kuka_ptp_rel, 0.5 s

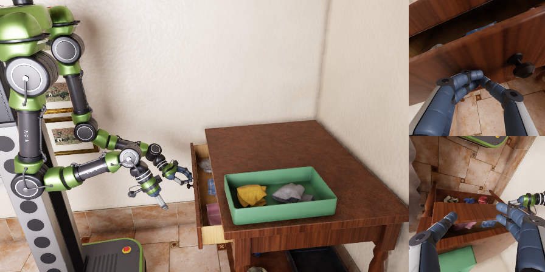R joints 0 -22 126 -15 -80 -100, 391 -191 810, 25 41 -88, -33 89 32, 69, tips 0 -44 146, 12 43 147, -12 43 147. L joints 3 -7 73 60 -49 3, 537 154 652, 86 -8 -50, -29 -88 -36, 0, tips 0 8 144, 12 2 141, -12 -2 146. Torso joints 601. Base. Camera 441 -1187 1542, 12 89 -43, 99 -16 -5

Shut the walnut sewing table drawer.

R: GRIP(69.7)
L: PTP_REL {A1 -0.72, A2 4.48, A3 -6.54, A4 4.46, A5 2.96, A6 -5.50}
L: SET_index({index_x 0.0, index_y -1.2, index_z 0.3})
